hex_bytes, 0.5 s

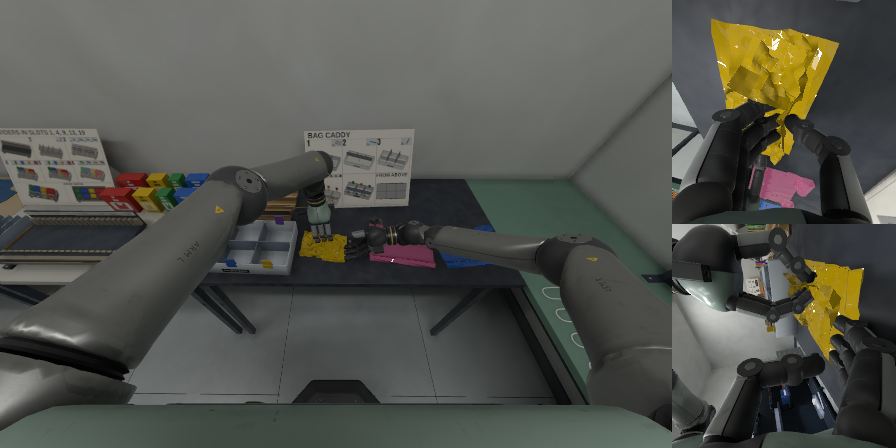R 19 601 442, -98 21 0, 21 98 0, 18, tips 0 27 111, 23 63 147, 0 63 147, -23 63 148. L -42 644 501, 14 97 -19, 0 19 98, 0, tips 0 9 145, 23 -12 147, 0 -8 147, -23 -10 147. Base. Head 0 49. Camera 1432, 0 75 66, 100 0 0

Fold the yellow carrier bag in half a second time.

800800800800800800D688008008008008008008008008008008008007F98AC7AE7BC8517F8DCE80089C8018007C380180074F8078007A9800800800800800800
